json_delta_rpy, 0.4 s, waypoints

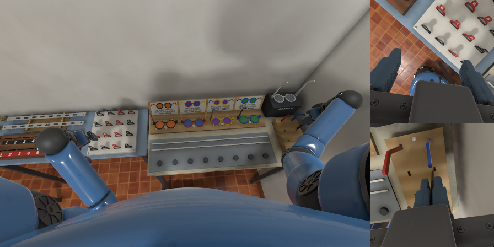R 452 -624 133, 14 0 -99, 1 -100 0, 8. L 369 399 211, 32 20 -93, 53 -85 0, 94. Base. Camera 95 -4 856, 47 -3 -88, -6 -100 0

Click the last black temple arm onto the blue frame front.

{"right": {"position": {"x": 11.7, "y": 103.8, "z": 0.6}, "rotation": {"roll": -0.1, "pitch": 1.1, "yaw": 0.0}, "grip": 0.00}, "left": {"position": {"x": 0.1, "y": 0.1, "z": -0.1}}, "base": {"forward": -0.1, "left": 0.1, "turn_left": 0.0}}
